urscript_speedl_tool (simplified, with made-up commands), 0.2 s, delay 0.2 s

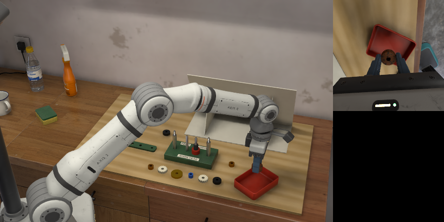R 278 981 1151, -1 100 1, -37 0 -93, 34. Base. Camera 1077, -1 55 83, 100 2 0

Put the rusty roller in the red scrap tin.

speedl(in_tool([0.003, -0.001, 0.000, 0.00, 0.00, 0.00]), a=5)
rq_move(189)
set_base([0.000, 0.000, 0.00])
